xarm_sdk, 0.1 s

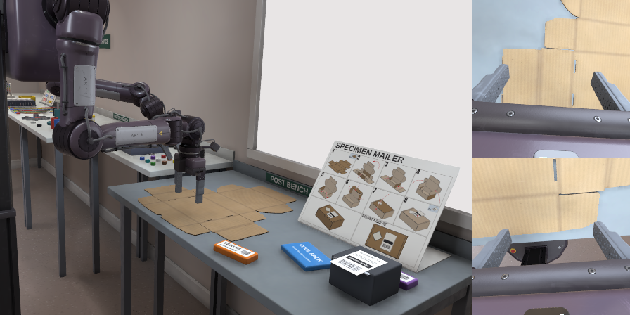R 412 -163 100, 0 0 -100, 0 -100 0, 110. L 546 145 140, 43 -16 -89, -4 -99 16, 110. Base. Camera -266 -1240 505, 61 76 -22, 79 -61 6
right.set_servo_cartesian([412.0, -162.5, 99.7, 179.9, 0.1, 0.0])
right.set_gripper_position(850)
left.set_servo_cartesian([546.0, 144.9, 139.9, 169.6, -25.3, 2.2])
left.set_gripper_position(850)
base.move(0.0, 0.0, 0.0)

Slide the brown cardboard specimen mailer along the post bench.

right.set_servo_cartesian([412.4, -162.5, 99.5, 179.9, 0.1, 0.0])
left.set_servo_cartesian([517.0, 117.8, 127.3, 168.7, -21.9, 1.0])
base.move(0.1, -0.1, 0.0)
